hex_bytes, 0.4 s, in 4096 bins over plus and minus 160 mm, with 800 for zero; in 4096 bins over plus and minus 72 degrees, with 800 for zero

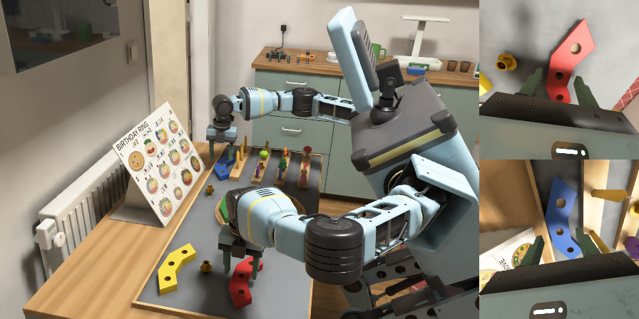R -49 716 1440, -1 100 -1, 99 1 -13, 62. L 27 735 819, 0 100 -1, 97 0 -26, 62. Base. Camera 781, 1 45 89, 100 -3 0

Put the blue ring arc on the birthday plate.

8008008008008008006F87FC801894800800800CDE800800800
